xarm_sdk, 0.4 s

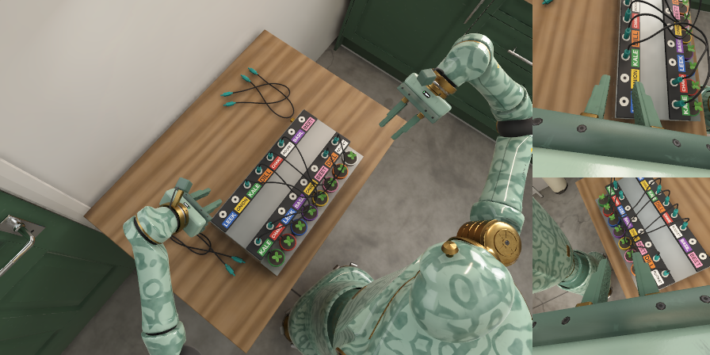R 444 -229 317, 1 71 -71, 100 -2 0, 30. L 601 193 197, 8 -71 -70, -99 -11 0, 30. Base. Camera 364 261 1030, 22 -24 -95, -63 -78 5
right.set_servo_cartesian([444.0, -228.6, 317.4, -179.8, -45.0, 88.7])
right.set_gripper_position(235)
left.set_servo_cartesian([601.4, 192.9, 197.3, 179.9, -45.5, -83.6])
left.set_gripper_position(235)
base.move(0.0, 0.0, 0.0)

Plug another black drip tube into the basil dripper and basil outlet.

right.set_servo_cartesian([444.1, -228.3, 317.4, -179.8, -45.0, 88.7])
left.set_servo_cartesian([622.2, 276.7, 140.2, 179.2, -42.9, -72.0])
left.set_gripper_position(158)
